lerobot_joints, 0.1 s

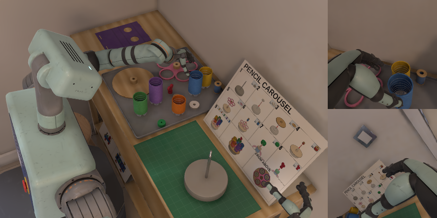R joints 10 79 28 97 -75 66 -131, 495 -402 367, 24 97 -7, 90 -25 -37, 81, tips 13 -10 103, 18 89 104, 3 90 105. L joints 49 49 -24 103 56 -101 130, 632 266 143, 42 -34 -84, -64 -77 -1, 72, tips 13 3 105, 18 -82 105, 3 -82 105. Torso joints 209. Base. Camera 49 -641 1116, 30 58 -75, 89 -45 1
{"right_j1.pos": 9.7, "right_j2.pos": 79.0, "right_j3.pos": 28.4, "right_j4.pos": 96.6, "right_j5.pos": -74.6, "right_j6.pos": 66.4, "right_j7.pos": -131.1, "right_grip.pos": 100, "right_thumb_x.pos": 12.6, "right_thumb_y.pos": -10.4, "right_thumb_z.pos": 103.3, "right_index_x.pos": 17.8, "right_index_y.pos": 89.0, "right_index_z.pos": 104.3, "right_middle_x.pos": 3.4, "right_middle_y.pos": 89.6, "right_middle_z.pos": 105.3, "left_j1.pos": 49.2, "left_j2.pos": 48.7, "left_j3.pos": -24.1, "left_j4.pos": 102.9, "left_j5.pos": 55.9, "left_j6.pos": -101.4, "left_j7.pos": 130.1, "left_grip.pos": 89, "left_thumb_x.pos": 12.8, "left_thumb_y.pos": 3.0, "left_thumb_z.pos": 104.5, "left_index_x.pos": 17.8, "left_index_y.pos": -81.6, "left_index_z.pos": 105.3, "left_middle_x.pos": 3.5, "left_middle_y.pos": -81.6, "left_middle_z.pos": 105.2, "t1.pos": 208.8, "forward.pos": 0.0, "left.pos": 0.0, "turn_left.pos": 0.0}

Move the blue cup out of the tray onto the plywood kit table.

{"right_j1.pos": 9.7, "right_j2.pos": 79.0, "right_j3.pos": 28.4, "right_j4.pos": 96.6, "right_j5.pos": -74.6, "right_j6.pos": 66.4, "right_j7.pos": -131.1, "right_grip.pos": 100, "right_thumb_x.pos": 12.6, "right_thumb_y.pos": -10.3, "right_thumb_z.pos": 103.3, "right_index_x.pos": 17.8, "right_index_y.pos": 89.0, "right_index_z.pos": 104.3, "right_middle_x.pos": 3.4, "right_middle_y.pos": 89.6, "right_middle_z.pos": 105.3, "left_j1.pos": 49.4, "left_j2.pos": 46.5, "left_j3.pos": -25.7, "left_j4.pos": 99.8, "left_j5.pos": 52.7, "left_j6.pos": -98.6, "left_j7.pos": 129.5, "left_grip.pos": 72, "left_thumb_x.pos": 12.8, "left_thumb_y.pos": -3.5, "left_thumb_z.pos": 105.0, "left_index_x.pos": 17.8, "left_index_y.pos": -76.7, "left_index_z.pos": 105.8, "left_middle_x.pos": 3.5, "left_middle_y.pos": -79.1, "left_middle_z.pos": 105.2, "t1.pos": 208.8, "forward.pos": 0.0, "left.pos": 0.0, "turn_left.pos": 0.0}
